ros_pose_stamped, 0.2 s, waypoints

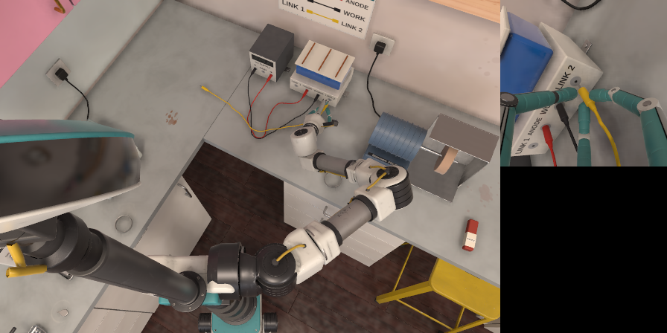R 701 -413 950, 77 -35 -53, -48 23 -85, 14, tips 0 -16 199, 10 9 203, -9 6 203. Base. Camera -95 -224 2282, 38 7 -92, 0 -100 -8
pose: {position: {x: 0.7012, y: -0.4132, z: 0.9498}, orientation: {x: -0.470, y: 0.739, z: -0.406, w: 0.261}}
gripper: {position: 0.0138}
thumb: {thumb_x: 0.0000, thumb_y: -0.0155, thumb_z: 0.1994}
index: {index_x: 0.0095, index_y: 0.0090, index_z: 0.2029}
middle: {middle_x: -0.0094, middle_y: 0.0063, middle_z: 0.2027}
base: {forward: 0.0000, left: 0.0000, turn_left: 0.000}

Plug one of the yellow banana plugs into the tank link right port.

pose: {position: {x: 0.7034, y: -0.4153, z: 0.9513}, orientation: {x: -0.469, y: 0.739, z: -0.406, w: 0.261}}
gripper: {position: 0.0126}
thumb: {thumb_x: 0.0000, thumb_y: -0.0156, thumb_z: 0.1990}
index: {index_x: -0.0099, index_y: 0.0057, index_z: 0.1965}
middle: {middle_x: 0.0102, middle_y: 0.0048, middle_z: 0.1963}
base: {forward: 0.0000, left: 0.0002, turn_left: 0.000}
